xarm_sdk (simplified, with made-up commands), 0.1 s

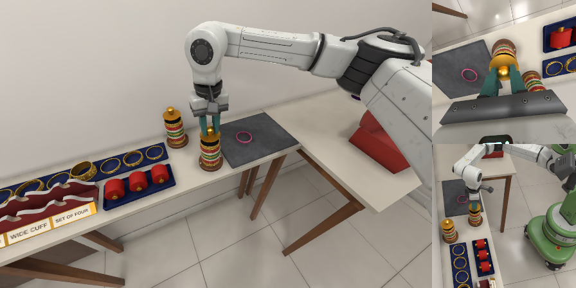R 803 -82 1060, 1 -1 -100, 36 93 0, 27. Base. Camera 504 143 1379, 53 -45 -72, -64 -77 0
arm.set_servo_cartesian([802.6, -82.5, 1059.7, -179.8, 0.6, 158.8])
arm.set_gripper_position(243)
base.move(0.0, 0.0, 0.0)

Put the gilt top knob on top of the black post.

arm.set_servo_cartesian([801.5, -82.6, 1057.3, -179.8, 0.3, 131.6])
arm.set_gripper_position(190)
base.move(-0.1, -0.1, 0.0)
